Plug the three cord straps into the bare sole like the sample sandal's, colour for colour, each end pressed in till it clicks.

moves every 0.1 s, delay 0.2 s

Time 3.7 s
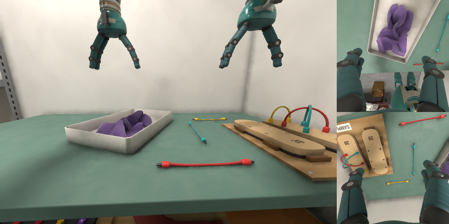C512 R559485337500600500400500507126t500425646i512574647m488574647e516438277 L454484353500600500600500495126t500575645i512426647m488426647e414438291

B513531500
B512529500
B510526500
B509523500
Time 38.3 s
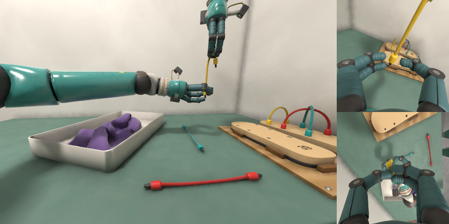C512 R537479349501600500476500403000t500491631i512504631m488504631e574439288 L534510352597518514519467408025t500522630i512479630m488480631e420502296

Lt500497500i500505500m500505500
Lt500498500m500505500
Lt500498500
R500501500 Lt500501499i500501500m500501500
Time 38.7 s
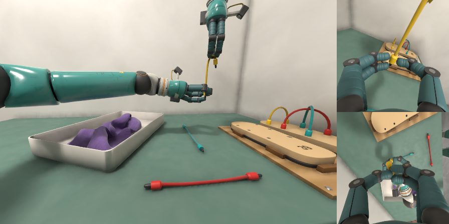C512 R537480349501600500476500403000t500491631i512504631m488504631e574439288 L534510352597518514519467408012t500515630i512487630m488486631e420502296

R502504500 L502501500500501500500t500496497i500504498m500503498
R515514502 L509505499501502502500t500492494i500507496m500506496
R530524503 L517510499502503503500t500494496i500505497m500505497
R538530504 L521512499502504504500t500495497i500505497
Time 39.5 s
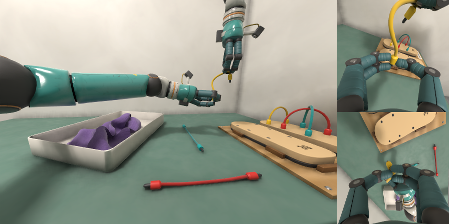C512 R553493351501600500476500403000t500491631i512504631m488504631e586445286 L543516351597524507514471405006t500513628i512490630m488489629e429502298

R537531504 L520514498502504505500
R535529504 L520512499502504505500
R534532504 L520513498502504505500t500495498i500506497m500504498
R530534504 L521513498502504504500
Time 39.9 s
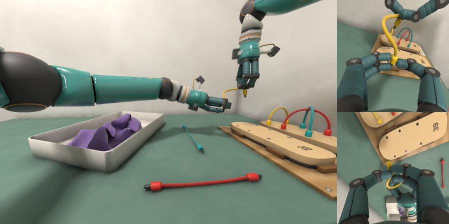C512 R568506352501600500476500403000t500491631i512504631m488504631e595451284 L551522350595530502510475404006t500513628i512490630m488490630e440501298

R526535503 L520512499502504504500t500496499i500505498
R518529502 L515510499501503504500
R510519502 L510505499501502503500i500504498m500503499
R504509501 L504503499
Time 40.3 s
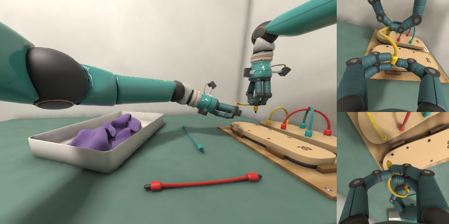C512 R581521353501600500476500403000t500491631i512504631m488504631e601459282 L560527350593536497506478403006t500513629i512490630m488490630e452500298

Lt500496499m500502499
R500500500 Lt500497499
Li500503498
Lm500502499
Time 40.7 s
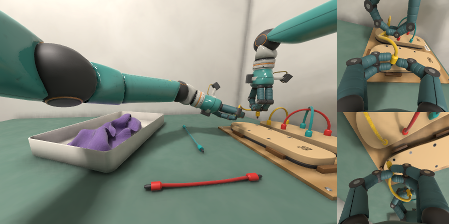C512 R583525354501600500476500403000t500491631i512504631m488504631e602462282 L562529349593538496505478402006t500514630i512490630m488490630e457499297

Lt500498499
hold
Li500503499
R499501499
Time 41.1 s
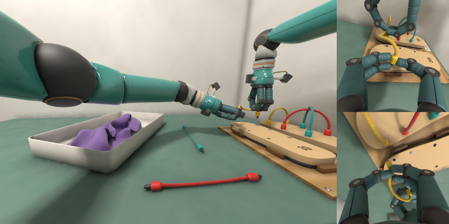C512 R583525354501600500476500403000t500491631i512504631m488504631e602462282 L561529349593538496505478403007t500514630i512490630m488490630e457499297

R498504496e503497498
R497507493
R496508491
R496507492
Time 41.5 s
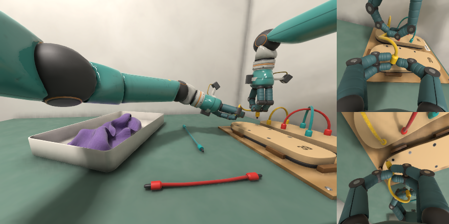C512 R582526353501600500476500403000t500491631i512504631m488504631e602461282 L561528349593538496505478403007t500514630i512490631m488490630e456498298

R497508496
R498507500 Lm500501499
R498506501
R499505501
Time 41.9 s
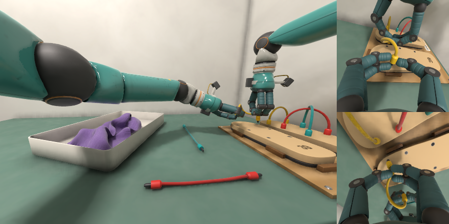C512 R581529350501600500476500403000t500491631i512504631m488504631e605461280 L561528349593538496505478402007t500514630i512490631m488490630e456499298

R500503501 Li500503498
R502502501 Lt500497498m500502499
R503501502 Lt500496498i500504498m500503499
R505501503
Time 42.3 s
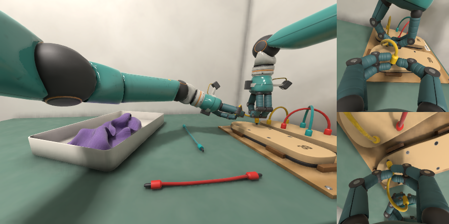C512 R580530351501600500476500403000t500491631i512504631m488504631e604462281 L561528349593538496505478402007t500514630i512490630m488489630e456499298

R505501503
R505502502 Lt500496498
R503505501
R502508501
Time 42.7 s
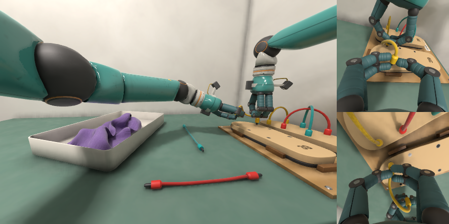C512 R582530352501600500476500403000t500491630i512504631m488504631e604463281 L561528349593538496505478402007t500514629i512490630m488490630e456499298

R500510500m500494497
R500511500 Lt500496499
R500513500
R501515500
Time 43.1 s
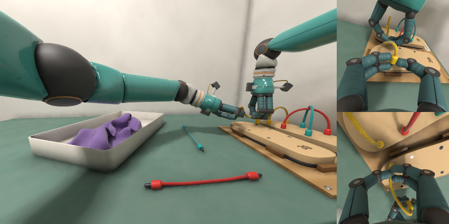C512 R583532352501600500476501403000t500491630i512504631m488504631e604464282 L561528349593538496505478402007t500514629i512490630m488490630e456499298

R501515500 Lt500497498
R501516499 L501500501m500502499
R501516499 Lt500498499i500503498
R501516499
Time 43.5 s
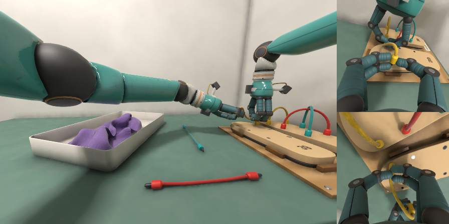C512 R583534353501600501476501403000t500491629i512504629m488504630e604465282 L561528349593538497505478402007t500514630i512490630m488490631e457499298

hold
hold
R501507499
R501499499t500507498i500494499
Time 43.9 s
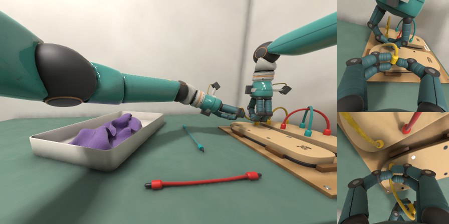C512 R583534353501600501476502403000t500491628i512504629m488504630e604465282 L562528349593538496505478402007t500514630i512490630m488490631e457499298

R501498499t500503499i500499500m500500499
R501498499t500495500i500509501m500509500e500495499
R501498499t500489501i500515501m500515500
R500494500t500487501i500516501m500515500
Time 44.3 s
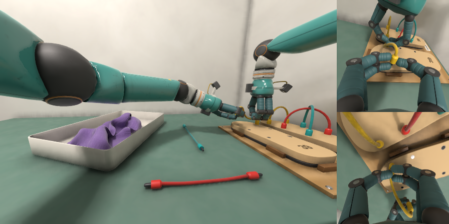C512 R583533352501600500476500403000t500491629i512505630m488505631e604465281 L562528350593538496505478403007t500514630i512490630m488490631e456499298

R500479500t500491500i500510500
R499462500500502501500t500496500m500505500
R498460500500511500500i500501500 L500500500
R496468500500522500500 L501499501
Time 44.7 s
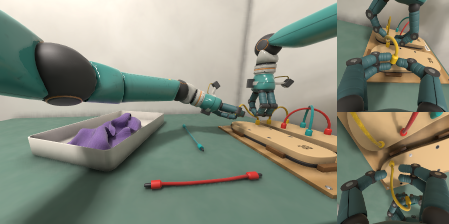C512 R583527352501600500476500403024t500479630i512520631m488519631e604462281 L562528350593538496505478402007t500514630i512490630m488490631e456498298

R494479500499529500500t500501500e493486501 L502499501
R493487500499533500500 L502498501501500501500
R493490500500534500500
R493492499500535500500 L500499500
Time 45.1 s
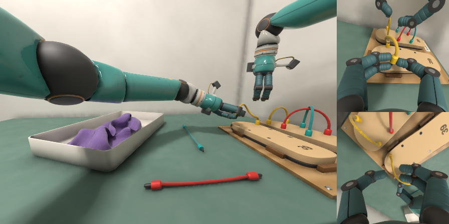C512 R581514352501600499445500417024t500479630i512520631m488520631e602456281 L562527350593538496505479402007t500514630i512490630m488490631e457498298

R493493500499535501500 L501499500
R493496500499535501500 L501498501500500501500
R493499500500535500500e497495500 L501499501
R493500500500535500500e496494501
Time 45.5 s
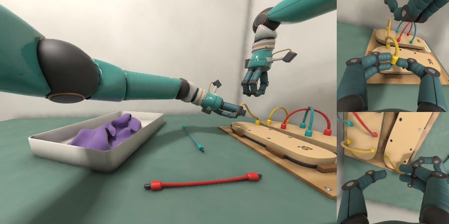C512 R578511352500600499411500455024t500479630i512520631m488520631e600454281 L563527350592539497505479402007t500514630i512490630m488490631e458497298

R493500500499535500500
R493500500499535501500
R493501500497534503500
R493501500496534505500
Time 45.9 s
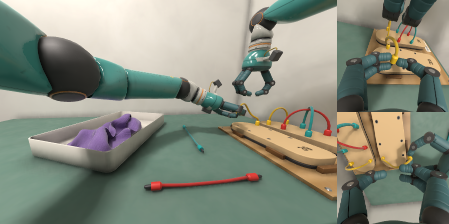C512 R575511352500600499400500505024t500479630i512520631m488520631e599452282 L563527350592539497505479402007t500514630i512490630m488490631e458497298

R494501500493533507500e494502504
R495500500492532509500
R495500501492532511500
R495501501492532511500
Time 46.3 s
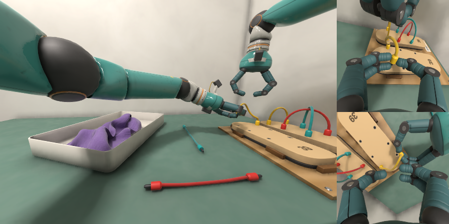C512 R572511352490599493415495553024t500479630i512520631m488520631e597453283 L563527350592539497505479402007t500514630i512490630m488490631e458497298

R491507500492529510500
R486511499493525509500 Lt500497498i500503499
R485514498496516506500
R488513498
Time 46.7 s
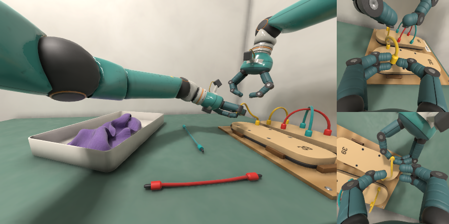C512 R568513352471595491448492585024t500479630i512520631m488520631e597456284 L563527350592539497505479402007t500514630i512490630m488490631e458497298

R493509499
hold
hold
hold
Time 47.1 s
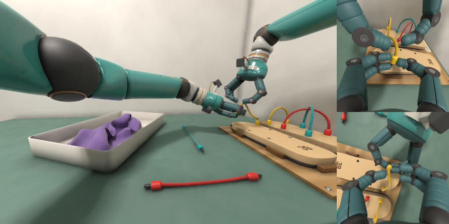C512 R563517351467594492457493590024t500479630i512520631m488520631e599459283 L563527350592539497505479402007t500514630i512490631m488490631e458497298

hold
R503503499499500499500e499498500
R505506498499500498500t500504500i500496500m500496500e500498499
R503509498t500505500i500495500m500495500e502500498
R501510498i500495500m500495500
R499508498t500503500i500495500m500495500
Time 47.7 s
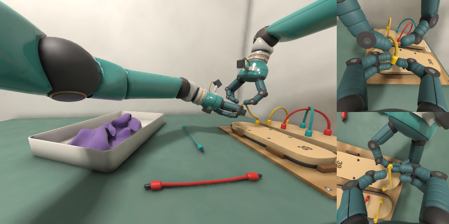C512 R565518351468594491456494590023t500480630i512519631m488520631e599459283 L563527350592539497505479402007t500514630i512490631m488490631e458497298

R499504500t500503500i500495500m500495500
R499502500t500503500i500495500m500495500
Rt500503500i500495500m500495500
Rt500504500i500495500m500495500
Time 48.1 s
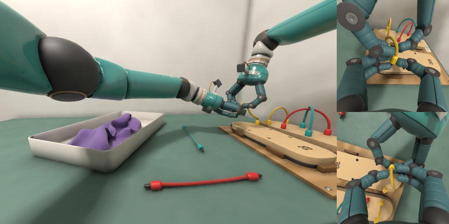C512 R565521350469595491456494590012t500485630i512513631m488514631e600460283 L563526350592539497505479402007t500514630i512490631m488490631e458497298

Rt500504500i500495500m500495500
Rt500504500i500495500m500495500
Rt500505500i500495500m500495500
Rt500505499i500494499m500495499
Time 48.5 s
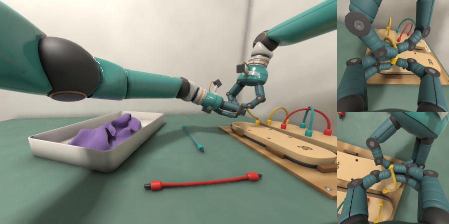C512 R564521350469595491456494590002t500489630i512508631m488508631e600460283 L563526350592539497505479402007t500514630i512490631m488490631e458497298

Rt500505499i500494499m500495500
Rt500502498i500497498m500498499
Rt500505496i500494496m500497498
Rt500508494i500492495m500496497 Lt500498499m500501499
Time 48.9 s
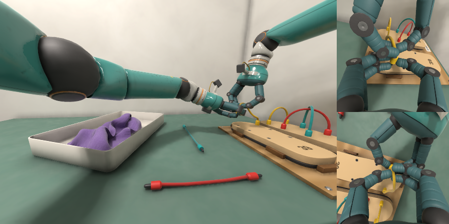C512 R564521350469595491456494590000t500491631i512506632m488503631e600460283 L563527350592539497505479402007t500514630i512490631m488490631e458497298

Rm500496497 Lt500499500i500501500m500501500
Rt500508495 L499500500t500501500i500499500m500499500
Lt500502500i500498500m500498500
L498500500t500504500i500497500m500496500
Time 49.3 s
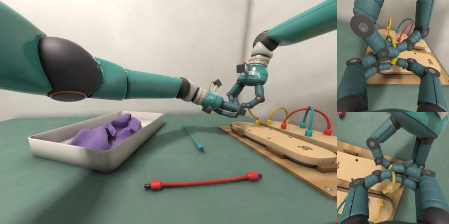C512 R564521350469595491456494590000t500492630i512505631m488500629e600460283 L563526350592539497505479402007t500514630i512490631m488490630e458497298

L488498500t500505500i500496500m500495500
R500501500500500498500 L477497500t500506500i500492500m500492500
R501507500502500492500 L473500497500500502500
R503512500504500486500 L475505493500500504500e468496504
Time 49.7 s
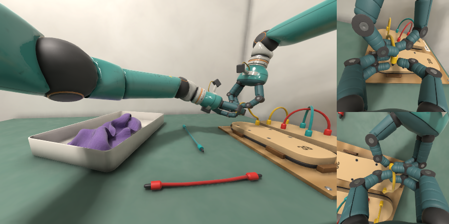C512 R564521350469595491456494590000t500492630i512505631m488500629e600460283 L561526350592539497505479402014t500518630i512486631m488486631e455497298

R505511500505500482500 L482506492500500504500
R506506500505500482500 L489505493500500503500t500499500
R505503500504500486500 L495504496t500499500
R503501500503500492500
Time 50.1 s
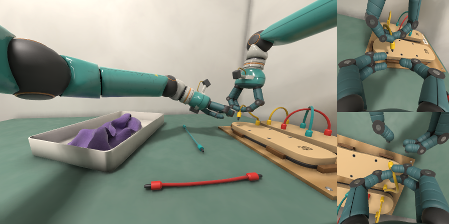C512 R566525350486599495456498590000t500492630i512505631m488500629e599457283 L550527348590543497507480402024t500522630i512480631m488480631e442496300

hold
R501500500500500499500
hold
hold
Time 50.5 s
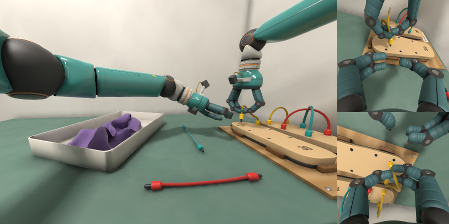C512 R568526350500600500455500589000t500492630i512505631m488500629e598455283 L549528347590544497507480402024t500521630i512480631m488480631e440496300

hold
R499503502
R497506504
R497507505
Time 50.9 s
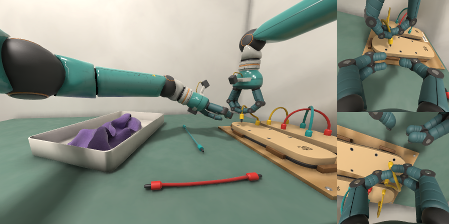C512 R568526350500600500455501589000t500492630i512505631m488500629e597455284 L549528347590544497507480402024t500521630i512480631m488480631e440496300

R498506505
R500506504
R501506502
R502506501
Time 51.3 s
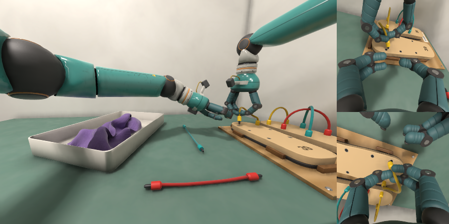C512 R567529352500600499455501589000t500492630i512505631m488500629e595457285 L549528347590544497507480402024t500521630i512480631m488480631e440496300

R502505500
R501503500
R500503498
R498503496
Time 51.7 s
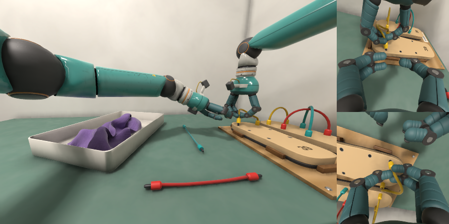C512 R568531353500600500455501589000t500492630i512505631m488500629e595458285 L549528347590544497507480402024t500521630i512480631m488480631e440496300

R498504494
R499508496
R500511498
R500514499
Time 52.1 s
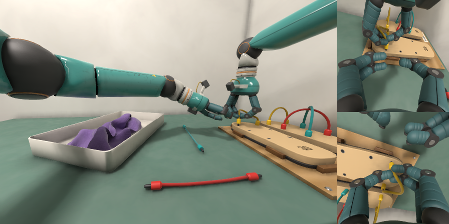C512 R567532352500600500455500589000t500493629i512505631m488500629e596458285 L549528347590544497507480402024t500521630i512480631m488480631e440496300

R501516499
R502518498e499505502
R502521498e498504502
R501517499t500506498m500498500e498504502
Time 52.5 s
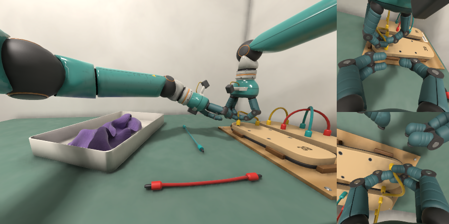C512 R567534352500600501455499589000t500493628i512506629m488500628e597459285 L549528347590544497507480402024t500521630i512480631m488480631e441496300

Re499507502
hold
hold
hold
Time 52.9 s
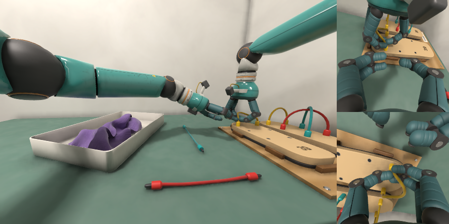C512 R567535352500600501455499589000t500493627i512506628m488499628e596459286 L549528347590544497507480402024t500521630i512480631m488480631e441497301

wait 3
R501507499 L493480502500500501500
R501500499 L486462500500500504500
R501498499t500502500i500498500m500504501 L480465492501501514500
R501499499t500493501i500508501m500513502 L478482481502502525500
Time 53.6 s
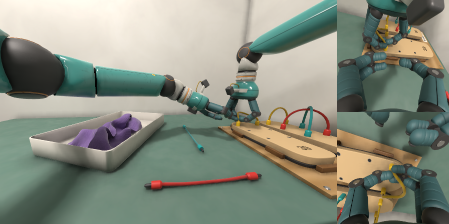C512 R567534352500600500455500589000t500492627i512505629m488499628e596459286 L548525347589545497507480402024t500521630i512480631m488480631e439494301

R501499499t500487501i500514500m500519502 L475493475502501531500
R501496500t500486502i500515501m500517502 L472499471501499533500
R501482500t500491501 L469501467500498532500
R500468500i500505500m500505500 L467500465500497529500e502451492
